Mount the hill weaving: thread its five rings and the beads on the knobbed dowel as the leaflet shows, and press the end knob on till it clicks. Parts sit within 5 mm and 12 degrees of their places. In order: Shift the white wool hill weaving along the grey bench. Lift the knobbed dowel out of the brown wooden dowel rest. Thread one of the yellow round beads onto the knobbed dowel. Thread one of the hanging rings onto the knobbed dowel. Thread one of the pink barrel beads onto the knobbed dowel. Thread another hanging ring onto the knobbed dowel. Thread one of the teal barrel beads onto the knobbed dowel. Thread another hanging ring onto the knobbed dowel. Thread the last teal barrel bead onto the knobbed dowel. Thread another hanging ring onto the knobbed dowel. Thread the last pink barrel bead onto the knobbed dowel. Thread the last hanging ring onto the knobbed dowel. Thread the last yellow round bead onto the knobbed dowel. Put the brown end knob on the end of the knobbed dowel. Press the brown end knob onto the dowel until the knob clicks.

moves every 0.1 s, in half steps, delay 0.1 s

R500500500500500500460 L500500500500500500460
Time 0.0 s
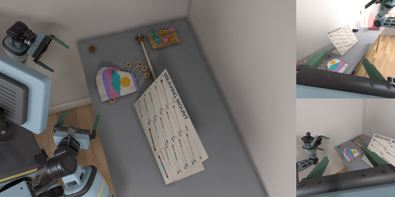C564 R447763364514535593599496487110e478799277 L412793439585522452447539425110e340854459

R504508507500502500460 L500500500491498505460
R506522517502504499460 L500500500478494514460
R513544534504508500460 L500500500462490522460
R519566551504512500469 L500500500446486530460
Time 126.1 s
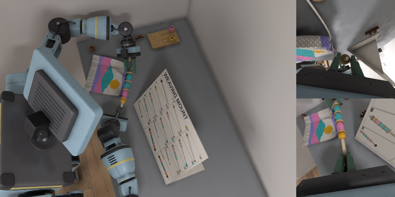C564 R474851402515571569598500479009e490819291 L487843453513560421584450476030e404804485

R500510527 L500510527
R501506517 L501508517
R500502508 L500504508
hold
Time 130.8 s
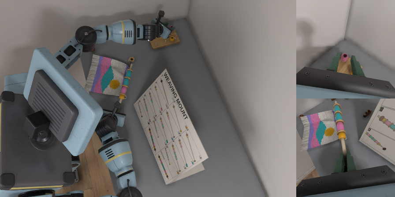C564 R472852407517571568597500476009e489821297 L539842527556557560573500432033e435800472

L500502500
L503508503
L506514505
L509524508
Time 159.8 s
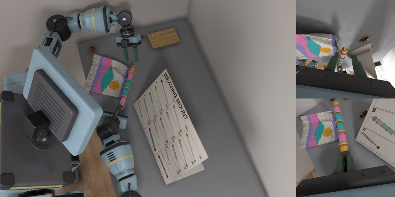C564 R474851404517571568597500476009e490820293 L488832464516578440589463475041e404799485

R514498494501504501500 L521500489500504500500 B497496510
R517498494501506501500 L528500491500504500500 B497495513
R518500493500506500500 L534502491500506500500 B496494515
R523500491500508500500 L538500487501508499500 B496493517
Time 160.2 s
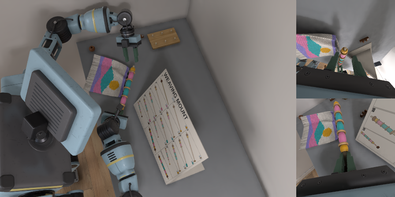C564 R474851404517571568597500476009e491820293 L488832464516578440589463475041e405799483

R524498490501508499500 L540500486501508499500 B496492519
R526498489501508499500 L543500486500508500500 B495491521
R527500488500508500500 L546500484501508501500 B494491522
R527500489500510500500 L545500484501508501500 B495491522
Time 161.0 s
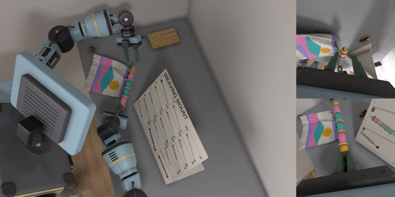C564 R475851404517571568597500476009e494820295 L489833463515579440589463474041e408798470

R521498491500508500500 L536500488500506500500 B495493518
R520500493500506500500 L533502491500506500500 B496494515
R517500493503506500500 L529500492500506500500 B497495513
R514500495 L524500493500504500500 B498496511
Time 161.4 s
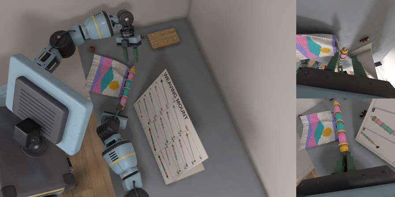C564 R475851403517571568597500475009e496820295 L489832463515578440589463474041e413797460

R509500499500502500500 L515502494 B498497508
R504498499 L508500497500502500500 B499498504
R502498499 L503500501
hold
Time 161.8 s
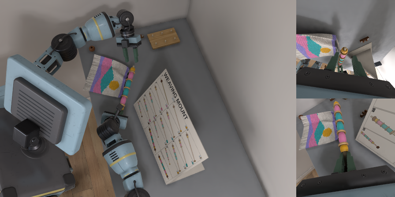C564 R475851403517571568597500476009e497820296 L489832463515578440589463474041e414796457

hold
hold
hold
hold
R500500500
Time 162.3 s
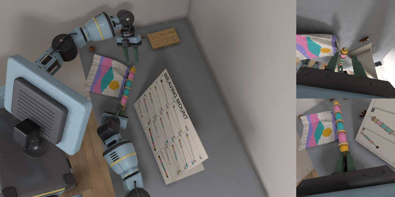C564 R475851403517571568597500476009e497820295 L489832463515578440589463474041e414796457

hold
hold
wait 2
L495502503503498501500
R503502501 L490504507508496502500
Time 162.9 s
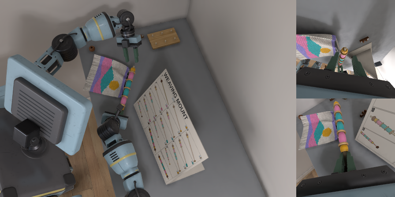C564 R475851403517571568597500476009e497820295 L489832463515578440589463474041e414796457

R506504501502498499500 L480508513518494502500
R507506500502496499500 L470510520526492502500
R508508502502494499500 L461512524528488503500
R509510503503494498500 L459514525532486505500
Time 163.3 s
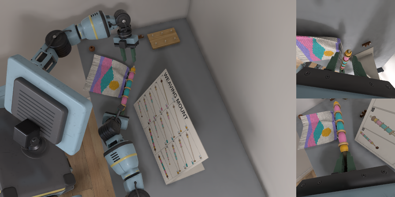C564 R476852404515571569598500478009e497820294 L483834467517587454591468474041e401795464

R510510501503496498500 L458514528535486506500
R510510501502496499500 L457512529534488504500
R508510502502494499500 L454512528534488504500
R509510503503494498500 L456512527537486504500
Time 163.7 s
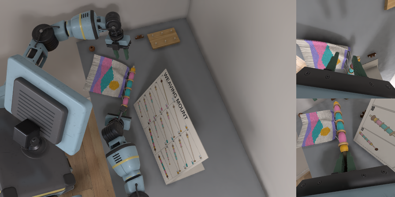C564 R478855404514569571598499482009e497822292 L474838473518596480595478477041e388793469

R510508501 L456514527537486504500
R507506500502498499500 L457512529534486504500
R506504501502496499500 L455510530535486506500
R503504501 L454508528535486506500
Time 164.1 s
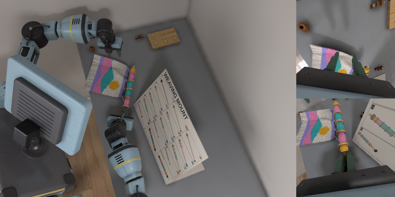C564 R480857404512568572599498485009e497822291 L464841479515598509598486483041e378792471

L455510526535488506500
R500500500 L454510528535488506500
L454508528535486506500
L455508526535486506500
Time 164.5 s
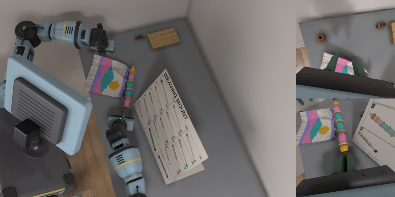C564 R480857404512568572599498486009e497823291 L454843486510593536599493490041e371793471

L453508527535486506500e480500499
L453506527534486504500
L455506526534486504500
L453508524533486507500
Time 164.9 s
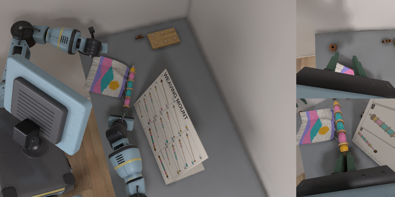C564 R480857404512568572599498486009e497822291 L444844491502580560600497500041e367794471

L458504523532488505500
L465504519527490504500
L474504512519492504500
L486502507511496502500
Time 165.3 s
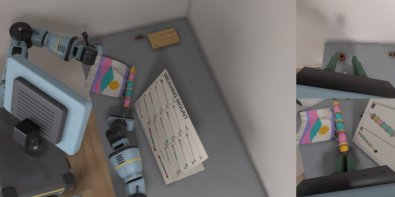C564 R480857404512568572599498486009e497822291 L435845496493565576600500509041e365796471

L493500504506498501500
hold
hold
hold
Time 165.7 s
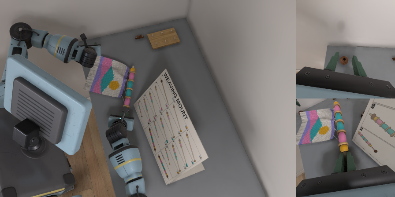C564 R480857404512568572599498486009e497822291 L434845497492562578599500511041e365797471

hold
hold
hold
hold
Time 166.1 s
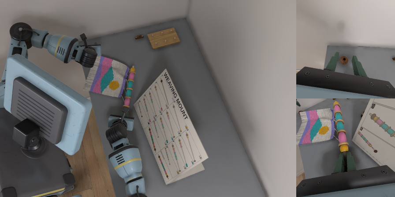C564 R480857404512568572599498486009e497822291 L434846497492562578599500511041e365797471

hold
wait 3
L500502500500500500496
L500508500
L499516503
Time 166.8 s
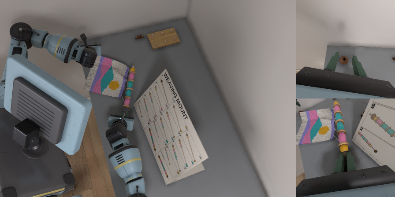C564 R480857404512568572599498486009e497822291 L434846497492562578599500511037e365797471

L500528507
L499538510
L499538510
L500530507
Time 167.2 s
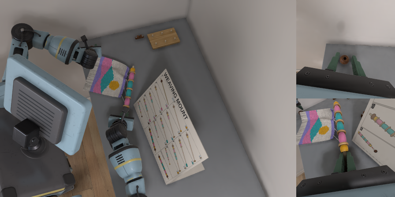C564 R480857404512568572599498486009e497822291 L434853499491562578599500511037e366799472

L499520506
L499510503
L500506500
L500502500
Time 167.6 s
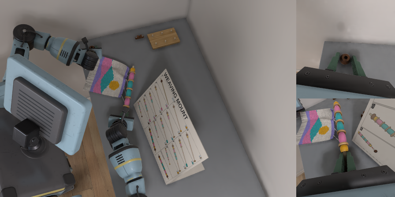C564 R480857404512568572599498486009e497822291 L434857500492562578599500511037e366800472

hold
hold
L500500500500500500463
hold
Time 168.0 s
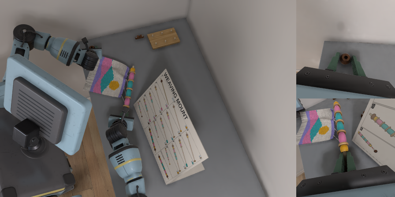C564 R480857404512568572599498486009e497822291 L434857500492562578599500511032e366800472

hold
hold
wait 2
L502492499
L503484498500502500500
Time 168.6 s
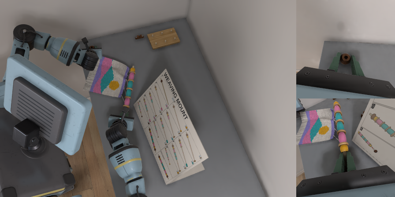C564 R480857404512568572599498486009e497822291 L434856500492562578599500511031e366800472

L508478497494504499500
L517478493488506496500e496484501
L531486489480510492500
L545494484474514491500
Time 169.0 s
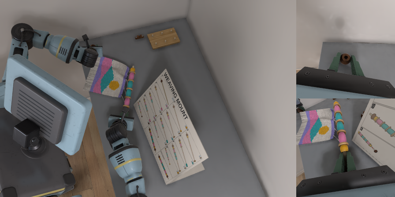C564 R480857404512568572599498486009e497823291 L438852498498569573600497505031e365797472

L548500482469516489500
L552502480468518488500
L550504478468518488500
L550504478468518488500
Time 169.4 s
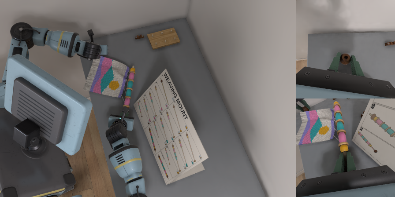C564 R480857404512568572599498486009e497823291 L449852493512583554599490494031e366796471

L550502478468516488500
L550500478468516488500
L550500478468518488500
L549500479469518489500
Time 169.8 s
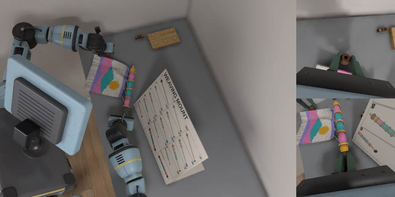C564 R480857404512568572599498486009e497823291 L459852489524592532597480486031e368796472

L549500479469518489500e526496499
L548500478468516488500
L549498477468516488500
L547498476468518488500
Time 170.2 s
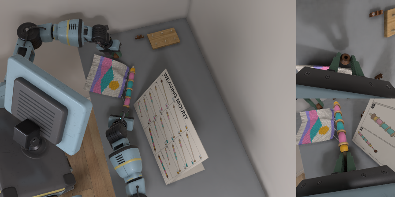C564 R480857404512568572599498486009e497823291 L471852483535594502592466479031e376797471

L548496478468518488500
L548496478468516488500
L548496475469516489500
L547496476469518489500
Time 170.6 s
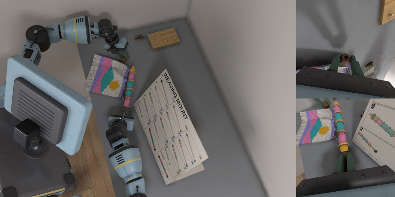C564 R480857404512568572599498486009e497823291 L482851478541587474585453477031e385800470

L547496476468518488500
L545496477468516488500
L540496481472514490500
L535496484477512491500
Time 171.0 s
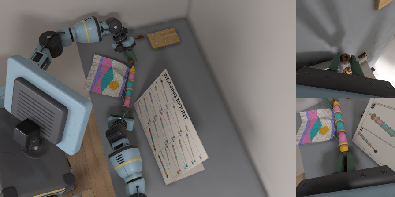C564 R480857404512568572599498486009e497823291 L491850474543575449578441479031e400806465

L526496488484510494500
L514498493491506497500
L507498496
hold
